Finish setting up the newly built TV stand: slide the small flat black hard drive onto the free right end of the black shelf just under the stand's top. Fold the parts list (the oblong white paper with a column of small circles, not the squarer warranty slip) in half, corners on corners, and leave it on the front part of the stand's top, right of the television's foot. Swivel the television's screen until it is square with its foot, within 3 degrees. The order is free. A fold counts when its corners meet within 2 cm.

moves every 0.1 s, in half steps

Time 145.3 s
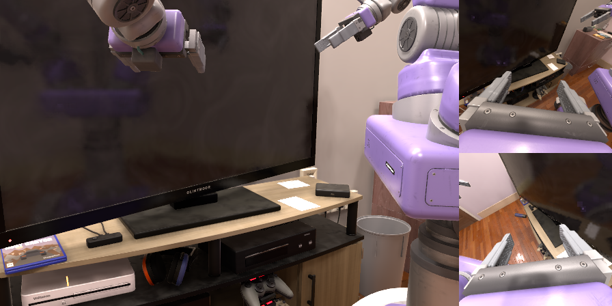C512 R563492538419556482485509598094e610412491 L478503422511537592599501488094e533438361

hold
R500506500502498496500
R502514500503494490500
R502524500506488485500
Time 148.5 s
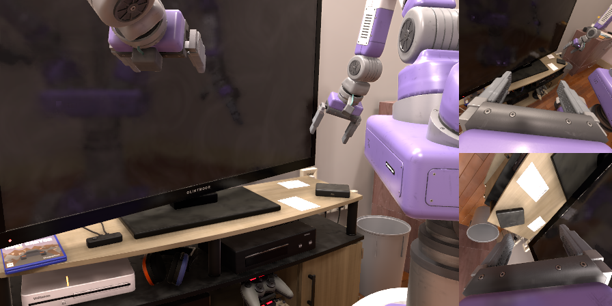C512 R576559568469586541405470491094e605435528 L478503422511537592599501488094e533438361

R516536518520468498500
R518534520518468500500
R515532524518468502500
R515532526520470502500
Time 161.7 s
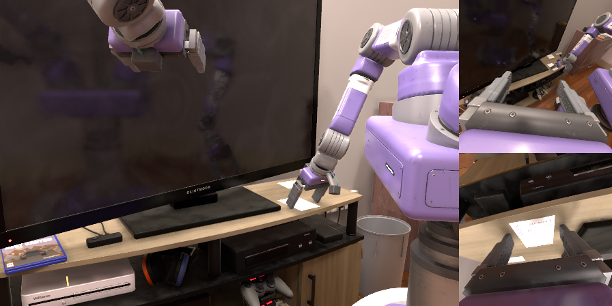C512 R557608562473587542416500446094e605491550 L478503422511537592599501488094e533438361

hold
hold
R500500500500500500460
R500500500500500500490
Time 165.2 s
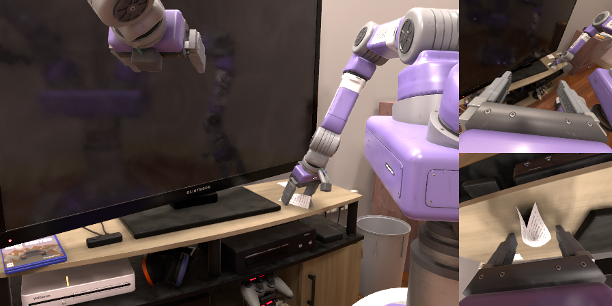C512 R552608569473587542416500446080e600490550 L478503422511537592599501488094e533438361

R471498545
R478502532
R488500521
R493500509
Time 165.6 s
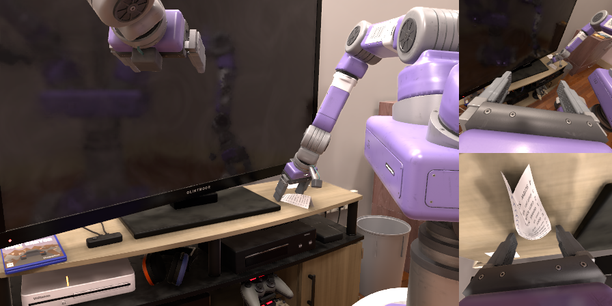C512 R547608577473587542416500446080e595490550 L478503422511537592599501488094e533438361

hold
hold
R502498500502500500460
R502500500502500500460
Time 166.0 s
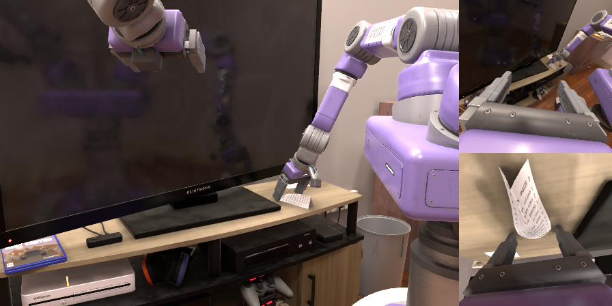C512 R547608577473587542416500445080e595490550 L478503422511537592599501488094e533438361

R500500500500500500460
R500500500498500500460
R500500500500500500490
R500500500500500500490
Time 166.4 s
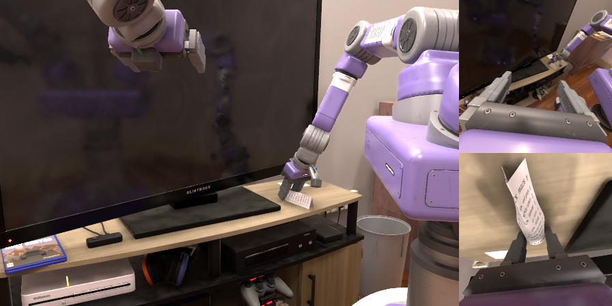C512 R547608577473587542416500445039e595490550 L478503422511537592599501488094e533438361

R500500498500500500490
R500500500500500500490
R500500500500500500490
R500500500500500500490
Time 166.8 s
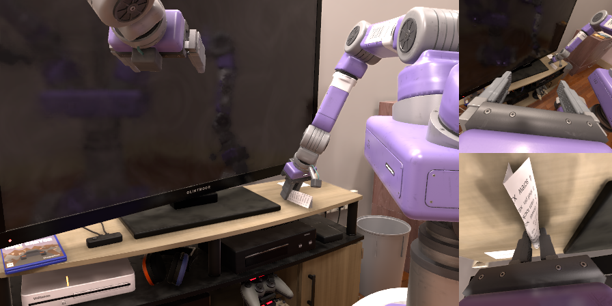C512 R547608577473587542416500445020e595490550 L478503422511537592599501488094e533438361

R500500500500500500490
R500500500500500500490
hold
hold
R500500500500500500495
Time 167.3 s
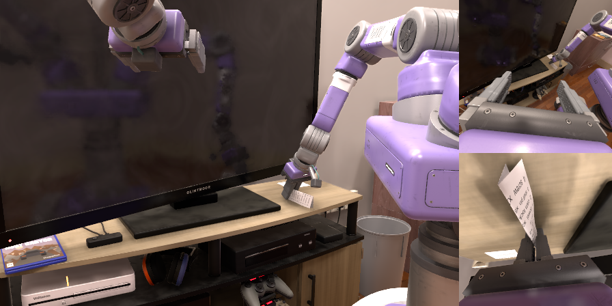C512 R547608577473587542416500445006e595490550 L478503422511537592599501488094e533438361

R500500500500500500495
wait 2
R500500500500500500540
R500500500500500500540
R500500500500500500540
R500500500500500500540
